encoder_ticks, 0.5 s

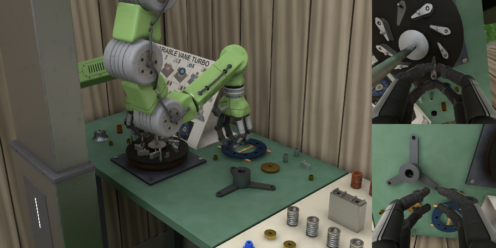R joints -8 -19 31 98 126 141 34, 392 -152 106, 0 0 -100, -17 99 0, 14, tips 19 -15 147, 18 15 147, -18 14 147, -18 -14 146. L joints -32 -43 27 118 127 129 140, 245 127 89, 4 10 -99, -91 42 0, 1, tips 18 9 147, 18 -8 147, -18 -6 145, -18 6 145. Torso joints 839. Base. Camera -581 -1170 773, 56 72 -40, 78 -62 -3
1955,1829,2400,3162,3477,3650,2433,14,19,-15,147,18,15,147,-18,14,147,-18,-14,146,1687,1562,2355,3389,3497,3515,3635,1,18,9,147,18,-8,147,-18,-6,145,-18,6,145,839,0,0,2048

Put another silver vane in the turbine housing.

1955,1829,2400,3162,3477,3649,2433,15,19,-15,147,18,15,147,-18,14,146,-18,-15,146,1689,1567,2348,3384,3510,3500,3627,0,18,-1,142,18,7,139,-18,5,140,-18,-5,140,839,0,0,2048
